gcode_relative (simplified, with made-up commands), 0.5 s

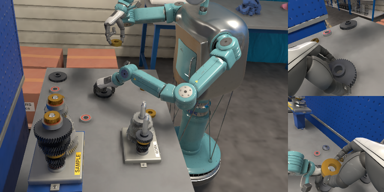R 541 -11 280, -7 42 -91, 98 17 0, 29, tips 16 17 124, 16 76 125, 6 45 63. L 596 7 17, -11 -41 -90, -97 24 0, 48, tips 14 -4 125, 14 -90 126, 6 -44 68. Base. Camera 956 1228 879, -36 -74 -57, -92 37 10

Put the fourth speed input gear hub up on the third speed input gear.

T1 G91 G1 X0.0 Y0.0 Z0.0 A0.0 B0.0 C0.0 S13.9
T2 G91 G1 X-4.5 Y33.4 Z73.2 A0.2 B-0.2 C1.4 S33.6
T2 M100 (middle) 0.0 0.0 -2.3
